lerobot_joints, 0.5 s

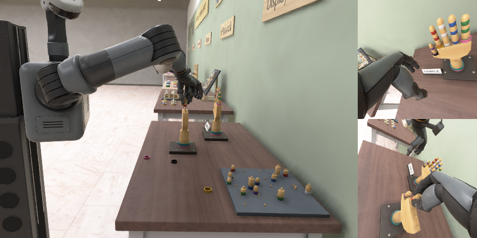R joints 109 36 -88 102 81 -53 58, 544 161 963, -1 1 -100, 77 64 0, 10, tips 17 33 123, 25 58 125, 6 60 124, -13 42 57. L joints 87 85 -83 78 -97 61 -142, 661 395 944, 0 -1 -100, -93 -38 0, 65, tips 17 -6 123, 27 -87 124, 6 -87 125, -16 -88 121. Torso joints 511. Base. Camera 223 -974 1156, 24 94 -23, 97 -25 3
{"right_j1.pos": 109.3, "right_j2.pos": 36.5, "right_j3.pos": -87.8, "right_j4.pos": 101.7, "right_j5.pos": 80.7, "right_j6.pos": -52.6, "right_j7.pos": 57.6, "right_grip.pos": 10, "right_thumb_x.pos": 16.9, "right_thumb_y.pos": 33.0, "right_thumb_z.pos": 123.0, "right_index_x.pos": 24.5, "right_index_y.pos": 58.5, "right_index_z.pos": 124.7, "right_middle_x.pos": 5.6, "right_middle_y.pos": 59.9, "right_middle_z.pos": 124.2, "right_ring_x.pos": -13.5, "right_ring_y.pos": 42.3, "right_ring_z.pos": 56.9, "left_j1.pos": 87.2, "left_j2.pos": 84.9, "left_j3.pos": -82.6, "left_j4.pos": 77.6, "left_j5.pos": -96.6, "left_j6.pos": 60.9, "left_j7.pos": -141.8, "left_grip.pos": 67, "left_thumb_x.pos": 16.6, "left_thumb_y.pos": -6.2, "left_thumb_z.pos": 123.3, "left_index_x.pos": 27.3, "left_index_y.pos": -87.3, "left_index_z.pos": 124.5, "left_middle_x.pos": 5.6, "left_middle_y.pos": -87.5, "left_middle_z.pos": 124.6, "left_ring_x.pos": -16.2, "left_ring_y.pos": -87.7, "left_ring_z.pos": 121.1, "t1.pos": 510.6, "forward.pos": 0.0, "left.pos": 0.0, "turn_left.pos": 0.0}

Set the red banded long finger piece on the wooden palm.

{"right_j1.pos": 108.8, "right_j2.pos": 36.5, "right_j3.pos": -88.1, "right_j4.pos": 101.8, "right_j5.pos": 80.1, "right_j6.pos": -52.2, "right_j7.pos": 57.9, "right_grip.pos": 0, "right_thumb_x.pos": 18.9, "right_thumb_y.pos": 45.1, "right_thumb_z.pos": 120.0, "right_index_x.pos": 23.5, "right_index_y.pos": 52.0, "right_index_z.pos": 122.7, "right_middle_x.pos": 5.6, "right_middle_y.pos": 54.4, "right_middle_z.pos": 122.1, "right_ring_x.pos": -13.4, "right_ring_y.pos": 42.8, "right_ring_z.pos": 56.3, "left_j1.pos": 87.2, "left_j2.pos": 84.9, "left_j3.pos": -82.6, "left_j4.pos": 77.6, "left_j5.pos": -96.6, "left_j6.pos": 60.9, "left_j7.pos": -141.8, "left_grip.pos": 67, "left_thumb_x.pos": 16.6, "left_thumb_y.pos": -6.4, "left_thumb_z.pos": 123.4, "left_index_x.pos": 27.3, "left_index_y.pos": -87.1, "left_index_z.pos": 124.5, "left_middle_x.pos": 5.6, "left_middle_y.pos": -87.6, "left_middle_z.pos": 124.6, "left_ring_x.pos": -16.3, "left_ring_y.pos": -87.4, "left_ring_z.pos": 121.1, "t1.pos": 510.6, "forward.pos": 0.0, "left.pos": 0.0, "turn_left.pos": 0.0}
